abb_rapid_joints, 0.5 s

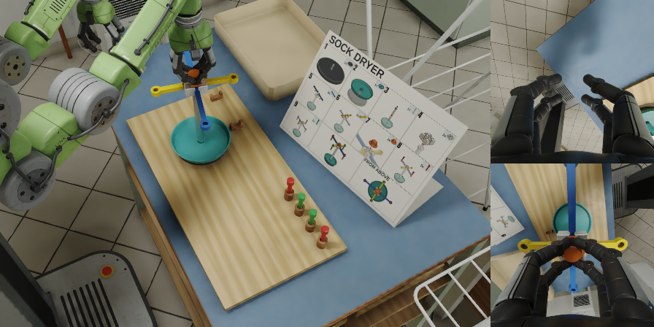R joints -28 4 79 30 119 150 -20, 507 26 278, 0 0 -100, -97 25 0, 0, tips 19 -7 146, 18 9 146, -18 7 145, -18 -7 145. L joints 30 -25 60 78 120 148 -126, 384 375 153, 0 0 -100, 82 -58 0, 31, tips 19 24 147, 18 -24 147, -18 -24 147, -18 24 147. Torso joints 845. Base. Camera 190 -810 1108, 29 53 -80, 88 -47 0
T_ROB_R: MoveAbsJ [-27.6,4.2,79.4,30.2,118.6,149.6,-19.6], vmax, fine, tool0;
T_ROB_R: g_MoveTo 0.0;
T_ROB_R: Set_thumb [19.4,-7.1,146.3];
T_ROB_R: Set_index [18.4,8.5,145.9];
T_ROB_R: Set_middle [-18.4,7.3,145.3];
T_ROB_R: Set_ring [-18.4,-6.9,145.2];
T_ROB_L: MoveAbsJ [30.3,-25.3,60.1,77.7,119.8,148.1,-125.8], vmax, fine, tool0;
T_ROB_L: g_MoveTo 31.5;
T_ROB_L: Set_thumb [18.5,23.7,146.6];
T_ROB_L: Set_index [18.4,-23.8,146.5];
T_ROB_L: Set_middle [-18.4,-24.3,146.8];
T_ROB_L: Set_ring [-18.4,23.6,146.6];
Set_torso [845.2];
Set_base [0.0,0.0,0.0];

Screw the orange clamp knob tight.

T_ROB_R: MoveAbsJ [-27.8,4.5,78.2,31.6,116.9,151.2,44.2], vmax, fine, tool0;
T_ROB_R: Set_thumb [18.3,3.5,141.3];
T_ROB_R: Set_index [18.4,-6.1,138.6];
T_ROB_R: Set_middle [-18.4,-6.0,138.6];
T_ROB_R: Set_ring [-18.4,6.0,138.6];
T_ROB_L: MoveAbsJ [30.3,-25.3,59.8,78.0,120.0,147.8,-125.6], vmax, fine, tool0;
T_ROB_L: g_MoveTo 31.1;
T_ROB_L: Set_thumb [18.5,23.0,146.6];
T_ROB_L: Set_index [18.4,-23.3,146.5];
T_ROB_L: Set_middle [-18.4,-24.8,147.6];
T_ROB_L: Set_ring [-18.4,24.0,147.4];
Set_torso [846.4];
